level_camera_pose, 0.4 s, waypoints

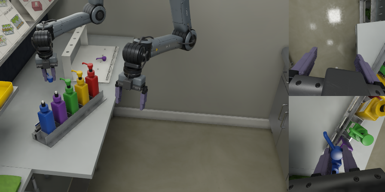R -446 911 1366, 0 100 1, 98 0 18, 28. L -47 823 1059, -7 98 -16, -92 0 40, 94. Base. Camera 1183, 1 60 80, 100 -1 0
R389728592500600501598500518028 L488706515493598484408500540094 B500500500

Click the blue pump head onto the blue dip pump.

R386728567500600500589500545000 L488706515493599484409500541094
